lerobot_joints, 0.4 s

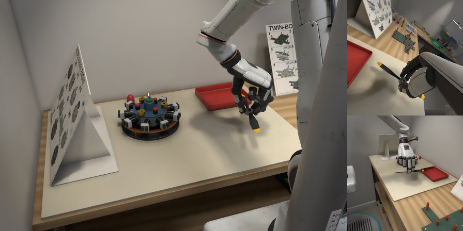R joints -1 19 108 -63 80 101, 557 -128 100, 0 -1 -100, -21 -98 1, 20, tips 22 46 176, 34 88 178, 9 87 179, -14 58 81, -31 59 74. Torso joints 508. Base. Camera -248 370 628, 82 -24 -52, -29 -96 -2
{"j1.pos": -1.0, "j2.pos": 19.3, "j3.pos": 108.2, "j4.pos": -62.7, "j5.pos": 80.4, "j6.pos": 100.7, "grip.pos": 15, "thumb_x.pos": 22.0, "thumb_y.pos": 46.0, "thumb_z.pos": 176.5, "index_x.pos": 33.9, "index_y.pos": 87.5, "index_z.pos": 177.8, "middle_x.pos": 8.9, "middle_y.pos": 87.0, "middle_z.pos": 178.5, "ring_x.pos": -14.0, "ring_y.pos": 58.3, "ring_z.pos": 81.4, "little_x.pos": -30.6, "little_y.pos": 58.7, "little_z.pos": 73.7, "t1.pos": 507.9, "forward.pos": 0.0, "left.pos": 0.0, "turn_left.pos": 0.0}

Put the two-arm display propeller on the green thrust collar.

{"j1.pos": -11.2, "j2.pos": 23.6, "j3.pos": 96.7, "j4.pos": -62.5, "j5.pos": 91.1, "j6.pos": 95.8, "grip.pos": 4, "thumb_x.pos": 22.9, "thumb_y.pos": 64.5, "thumb_z.pos": 170.7, "index_x.pos": 32.4, "index_y.pos": 79.6, "index_z.pos": 175.7, "middle_x.pos": 8.3, "middle_y.pos": 77.4, "middle_z.pos": 174.8, "ring_x.pos": -14.6, "ring_y.pos": 60.8, "ring_z.pos": 79.5, "little_x.pos": -30.2, "little_y.pos": 59.0, "little_z.pos": 72.7, "t1.pos": 507.9, "forward.pos": -0.1, "left.pos": 0.1, "turn_left.pos": 0.0}
